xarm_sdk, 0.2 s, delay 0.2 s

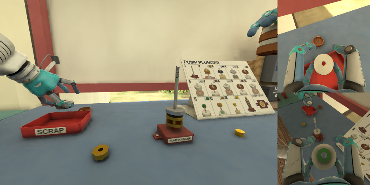R 434 -239 266, 27 72 -64, 52 -67 -53, 67, tips 0 -37 123, 37 0 123, 0 43 123, -43 0 123. L 493 337 100, 76 -10 -64, 35 -77 54, 66, tips 0 37 123, 36 0 123, 0 -43 124, -42 0 124. Base. Head 8 10. Camera 170 13 179, 98 14 -17, 14 -99 0
right.set_servo_cartesian([434.3, -239.0, 266.2, -140.2, -33.7, 13.0])
right.set_gripper_position(449)
right.move_thumb(0.0, -37.0, 123.1)
right.move_index(36.7, 0.0, 123.2)
right.move_middle(0.0, 43.0, 123.5)
right.move_ring(-42.5, 0.0, 123.5)
left.set_servo_cartesian([493.5, 337.2, 99.6, 140.1, -33.1, 49.3])
left.set_gripper_position(447)
left.move_thumb(0.0, 36.7, 123.1)
left.move_index(36.5, 0.0, 123.1)
left.move_middle(0.0, -43.0, 123.5)
left.move_ring(-42.3, 0.0, 123.5)
base.move(0.0, 0.0, 0.0)
head.move(8.0, 9.6)

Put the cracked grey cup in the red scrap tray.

right.set_servo_cartesian([434.3, -239.0, 266.6, -140.2, -33.7, 13.0])
right.set_gripper_position(350)
right.move_thumb(0.0, -36.9, 123.1)
right.move_index(36.6, 0.0, 123.3)
right.move_middle(0.0, 2.1, 107.5)
right.move_ring(-2.1, 0.0, 108.0)
left.set_servo_cartesian([490.6, 333.5, 87.1, 140.1, -33.1, 49.2])
left.set_gripper_position(348)
left.move_thumb(0.0, 36.4, 123.5)
left.move_index(37.2, 0.0, 123.0)
left.move_middle(0.0, -2.6, 108.1)
left.move_ring(-1.9, 0.0, 108.0)
